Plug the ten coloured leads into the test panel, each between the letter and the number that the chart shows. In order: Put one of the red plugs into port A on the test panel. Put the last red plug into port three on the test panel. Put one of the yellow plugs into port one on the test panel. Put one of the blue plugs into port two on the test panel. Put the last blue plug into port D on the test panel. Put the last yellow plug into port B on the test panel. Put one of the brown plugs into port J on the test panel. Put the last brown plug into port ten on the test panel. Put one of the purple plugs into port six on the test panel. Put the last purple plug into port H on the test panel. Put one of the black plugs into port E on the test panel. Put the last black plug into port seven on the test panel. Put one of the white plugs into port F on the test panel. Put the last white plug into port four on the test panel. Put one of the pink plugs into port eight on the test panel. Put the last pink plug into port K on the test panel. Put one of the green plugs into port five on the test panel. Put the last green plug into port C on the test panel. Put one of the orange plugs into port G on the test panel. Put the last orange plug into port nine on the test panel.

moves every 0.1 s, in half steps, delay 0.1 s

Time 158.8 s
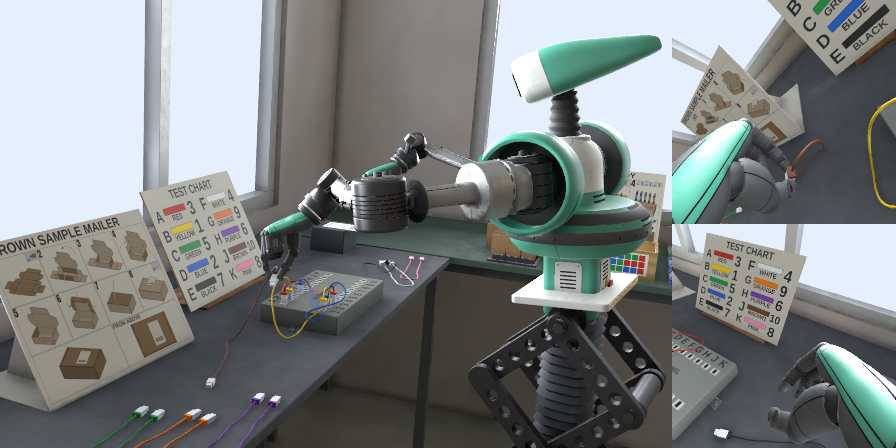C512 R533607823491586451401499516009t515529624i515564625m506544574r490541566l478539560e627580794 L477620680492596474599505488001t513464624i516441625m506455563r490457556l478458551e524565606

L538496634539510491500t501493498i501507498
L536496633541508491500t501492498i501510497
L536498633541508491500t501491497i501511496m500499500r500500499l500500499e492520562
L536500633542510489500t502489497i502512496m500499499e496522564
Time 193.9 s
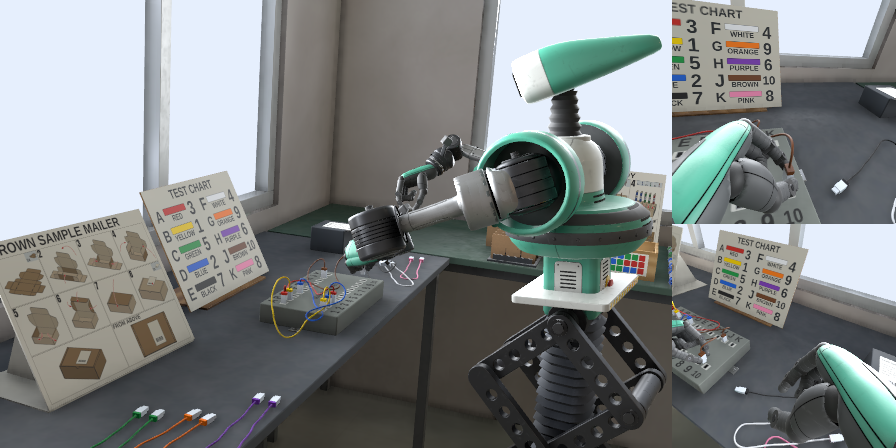C512 R558607822491586450401499516009t515529624i515564625m506544574r490541566l478539560e656577798 L529638770513570570594515468001t516464624i516441625m507455563r490457556l478458551e527588648

L502514500
hold
hold
hold
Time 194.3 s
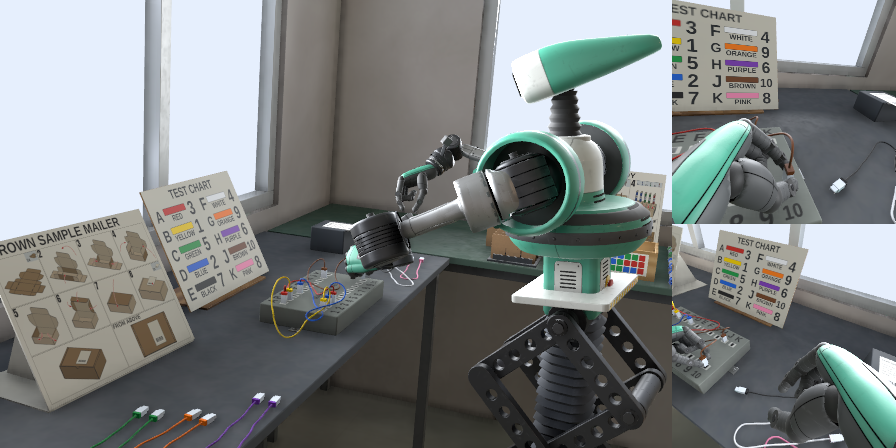C512 R559607822491586450401499516009t515529624i515564625m506544574r490541566l478539560e656577798 L530640770512567573593518468001t516464624i516441625m507455563r490457556l478458551e528591647

hold
L500502500500500502500
L502506500498502502500
L502508498
L500510500
L500512500
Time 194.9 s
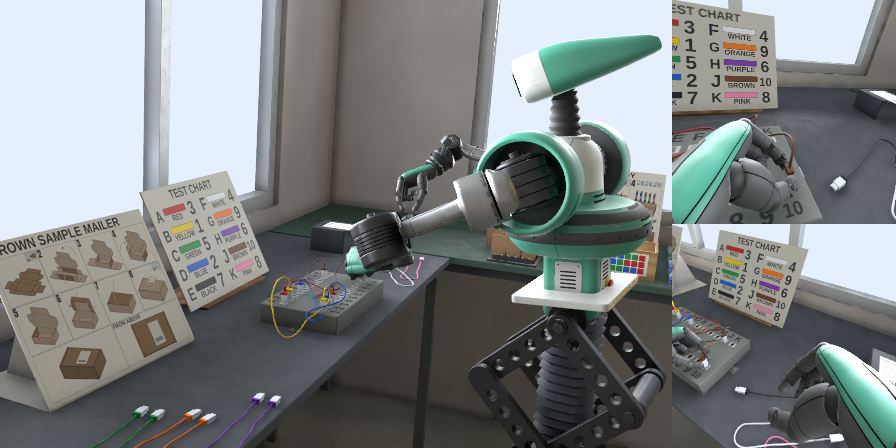C512 R559607822491586450401499516009t515529624i515564625m506544574r490541566l478539560e656577798 L530641770512568572593519467001t516464624i516441625m507455563r490457556l478458551e528591647

L500512500
L500512498
hold
hold
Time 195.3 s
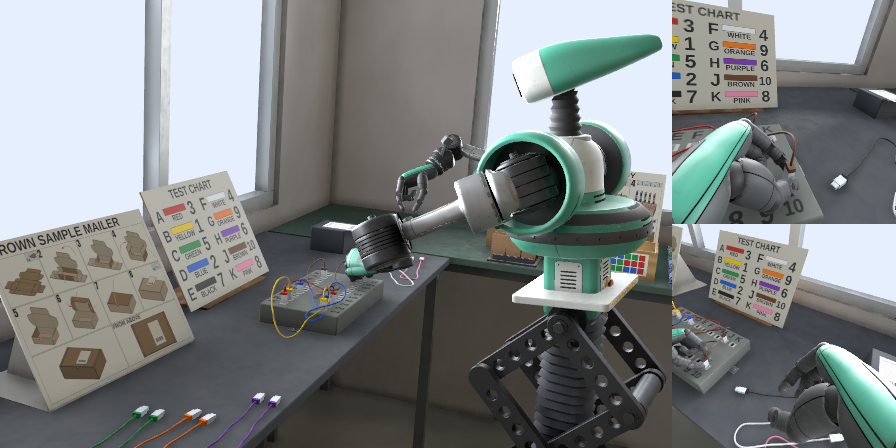C512 R559607822491586450401499516009t515529624i515564625m506544574r490541566l478539560e656577798 L530642771512568572592519467001t518463624i516441625m507455563r490457556l478458551e529592647

hold
Lt501480492i503521491l500500501
Lt502473488i505528487
L499510496
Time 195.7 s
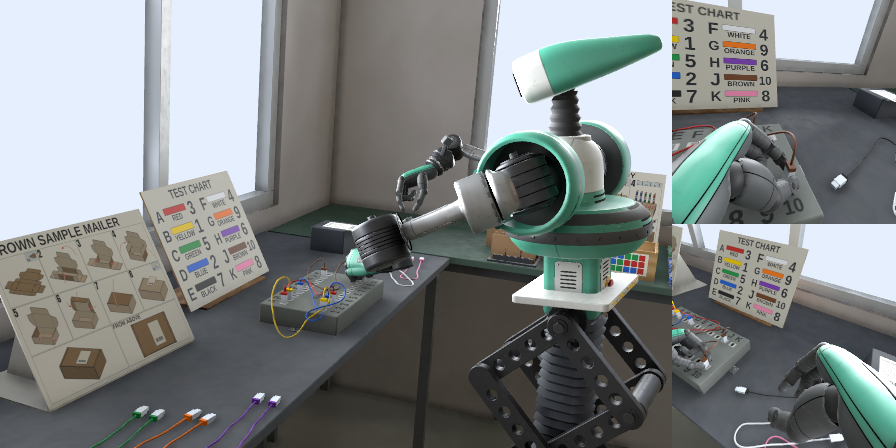C512 R559607822491586450401499516009t515529624i515564625m506544574r490541566l478539560e656577798 L530642770512568572592519467000t518463624i516441625m507455563r490457556l478458551e529592647

L499514494t501473487i506528486
L499518494l500500499
L499522496
L498524498t499475488
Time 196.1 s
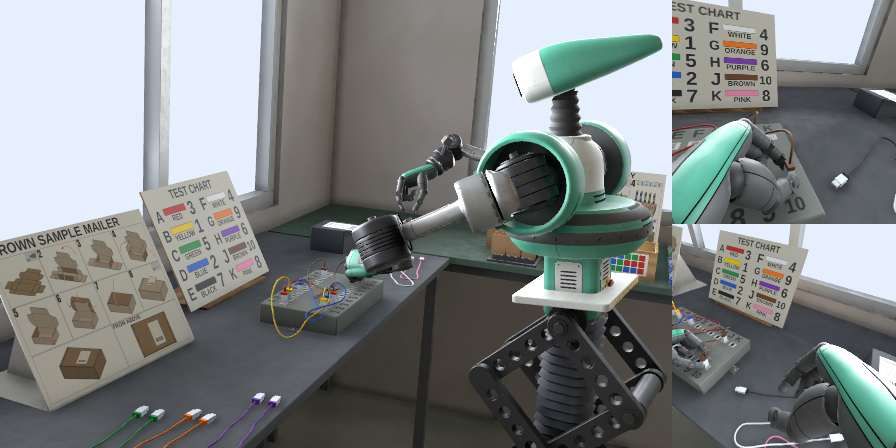C512 R559607822491586450401499516009t515529624i515564625m506544574r490541566l478539560e656577798 L530643770512568573592519467000t520461623i516440625m507455563r490457556l478458551e529592647

L500526500
L500528498t496477490
L498528498
Lt497476489
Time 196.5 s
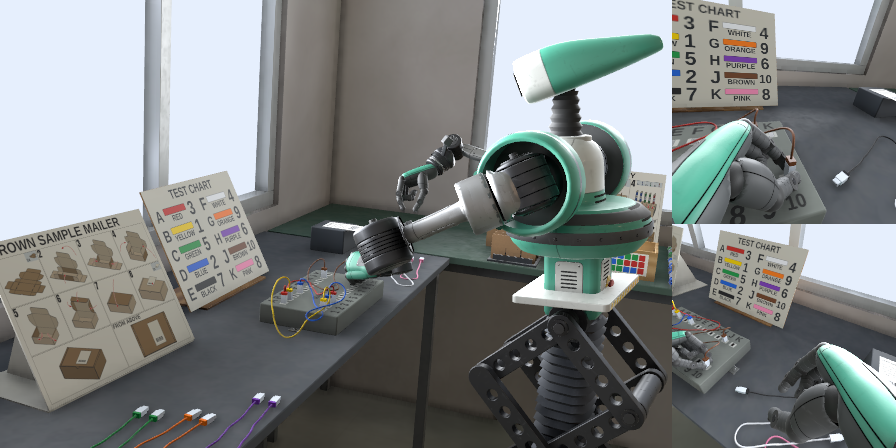C512 R559607821491586450401499516009t515529624i515564625m506544574r490541566l478539560e656577798 L530644770512567573592519467000t523459622i515439625m507455563r490457556l478458551e530594647

hold
hold
L498512500t497488495i503516494
L498502500t499500500i500501500e496492503
